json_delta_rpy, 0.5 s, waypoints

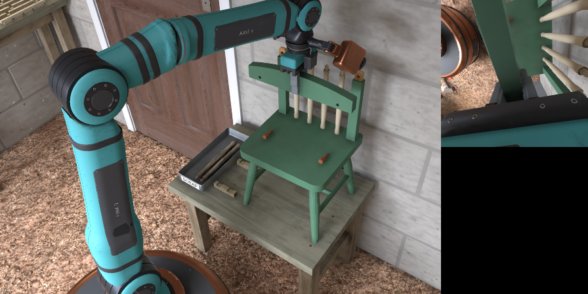R 576 -355 496, 0 0 -100, 93 -36 0, 24. Camera -439 -550 1242, 67 30 -68, 32 -94 -11

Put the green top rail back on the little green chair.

{"arm": {"position": {"x": 96.0, "y": -29.5, "z": 67.8}, "rotation": {"roll": 0.1, "pitch": -0.1, "yaw": 0.0}, "grip": 0.00}}
